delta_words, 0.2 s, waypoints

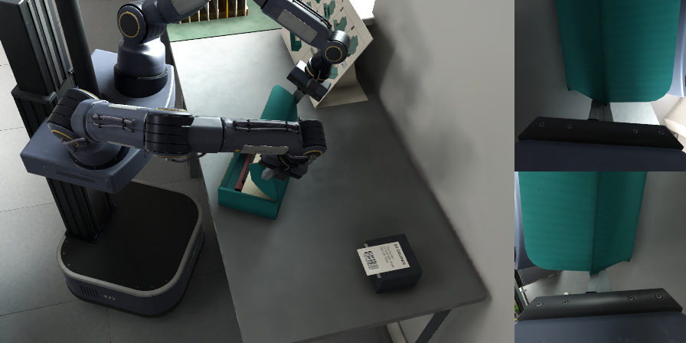R 74 1094 879, -37 89 25, 91 40 -8, 0. L 144 1094 1138, -45 89 -3, -83 -40 40, 0. Base. Camera 2037, 3 78 63, 100 -4 0

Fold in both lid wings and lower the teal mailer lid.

R left 8 down 18 away 6 tipnear 1 tipright 6 open 1 L left 10 down 18 near 1 tipnear 2 tipright 6 B500500500
